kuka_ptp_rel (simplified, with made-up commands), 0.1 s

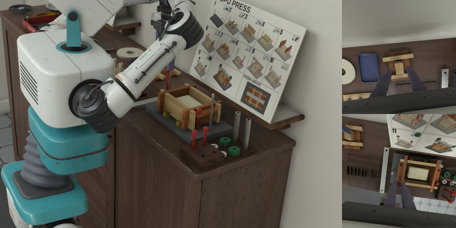R joints 126 -1 -98 71 -54 94 -114, 416 63 179, 0 0 -100, 9 -100 0, 14. L joints 104 45 -95 66 -83 99 -150, 558 357 74, 0 0 -100, 15 -99 0, 50. Torso joints 355. Base. Camera -438 -1458 913, 44 77 -46, 88 -48 5

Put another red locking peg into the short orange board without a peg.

R: PTP_REL {A1 -0.22, A2 0.11, A3 -0.10, A4 0.34, A5 -0.18, A6 -0.29, A7 0.11}
R: GRIP(0.0)
